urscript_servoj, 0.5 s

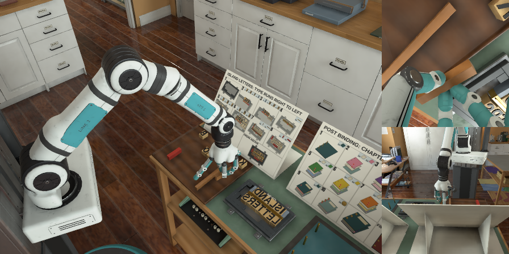R joints -6 44 97 -7 38 85, 622 38 77, 2 -7 -100, 27 -96 7, 12, tips 0 -14 147, 104 -34 137, 8 11 147, -8 11 147, -108 -35 133. Torso joints 727. Base. Camera 288 -684 1057, 21 70 -68, 94 -33 -5
servoj([-0.0977, 0.7696, 1.6970, -0.1178, 0.6599, 1.4894])
rq_move(236)
set_thumb([0.000, -0.014, 0.147])
set_index([0.104, -0.034, 0.137])
set_middle([0.008, 0.011, 0.147])
set_ring([-0.008, 0.011, 0.147])
set_little([-0.108, -0.035, 0.133])
set_torso([0.727])
set_base([0.000, 0.000, 0.0000])

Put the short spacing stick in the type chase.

servoj([0.0178, 0.8863, 1.5037, -0.1443, 0.7167, 1.2825])
rq_move(255)
set_thumb([0.000, -0.010, 0.145])
set_index([0.104, -0.034, 0.136])
set_middle([0.007, 0.009, 0.146])
set_ring([-0.008, 0.008, 0.146])
set_little([-0.108, -0.035, 0.134])
set_base([0.000, 0.000, -0.0001])
